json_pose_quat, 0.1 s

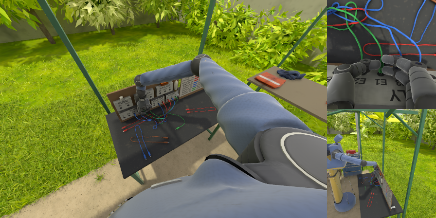R 823 -138 89, 4 1 -100, -13 99 1, 1, tips 0 -13 160, 15 9 161, -15 12 162. Base. Head -23 49. Camera 131 -37 913, 60 -26 -76, -40 -92 0
{"arm": {"position": [0.823, -0.138, 0.089], "rotation": [0.021, -0.063, 0.998, 0.005], "gripper": 0.001, "thumb": [0.000, -0.013, 0.160], "index": [0.015, 0.009, 0.161], "middle": [-0.015, 0.012, 0.162]}, "base": [0.000, 0.000, 0.000], "head": [-0.407, 0.851]}

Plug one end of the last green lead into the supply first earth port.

{"arm": {"position": [0.834, -0.136, 0.092], "rotation": [0.025, -0.062, 0.998, 0.005], "gripper": 0.000, "thumb": [0.000, 0.009, 0.144], "index": [0.015, -0.009, 0.149], "middle": [-0.015, -0.008, 0.149]}}
